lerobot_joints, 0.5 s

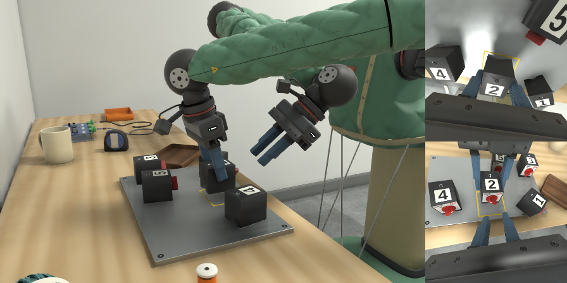R joints 104 -10 -106 92 64 -96 95, 710 314 893, 67 -26 -70, 0 -94 34, 26. L joints 108 44 -116 91 112 -88 41, 811 306 873, -25 0 -97, 0 -100 0, 50. Torso joints 532. Camera 1074 946 1130, -36 -89 -27, -93 38 -2
{"right_j1.pos": 103.6, "right_j2.pos": -9.8, "right_j3.pos": -106.1, "right_j4.pos": 91.7, "right_j5.pos": 63.6, "right_j6.pos": -96.0, "right_j7.pos": 94.7, "right_grip.pos": 23, "left_j1.pos": 108.0, "left_j2.pos": 44.5, "left_j3.pos": -116.3, "left_j4.pos": 90.7, "left_j5.pos": 111.9, "left_j6.pos": -87.8, "left_j7.pos": 40.6, "left_grip.pos": 45, "t1.pos": 531.7}

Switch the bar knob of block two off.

{"right_j1.pos": 103.6, "right_j2.pos": -9.8, "right_j3.pos": -106.1, "right_j4.pos": 91.7, "right_j5.pos": 63.6, "right_j6.pos": -96.0, "right_j7.pos": 94.7, "right_grip.pos": 23, "left_j1.pos": 108.4, "left_j2.pos": 45.0, "left_j3.pos": -116.4, "left_j4.pos": 92.8, "left_j5.pos": 112.2, "left_j6.pos": -87.6, "left_j7.pos": 42.0, "left_grip.pos": 36, "t1.pos": 531.5}
